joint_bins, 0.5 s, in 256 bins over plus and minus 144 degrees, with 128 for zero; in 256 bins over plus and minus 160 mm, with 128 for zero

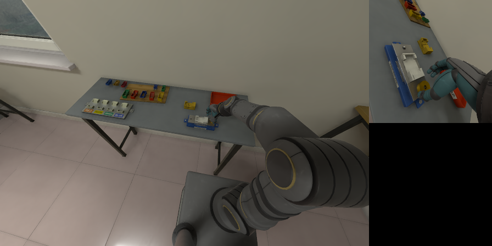R joints -40 0 -31 126 33 22 -47, 450 107 53, 0 0 -100, 88 47 0, 48, tips 12 7 104, 20 68 105, 5 68 105. Torso joints 387. Base. Camera 11 172 576, 58 11 -81, 19 -98 0

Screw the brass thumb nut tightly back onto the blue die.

128 132 129 123 130 129 129 114 128 129 128 128 128 128 128 128 128 128 128 128 128
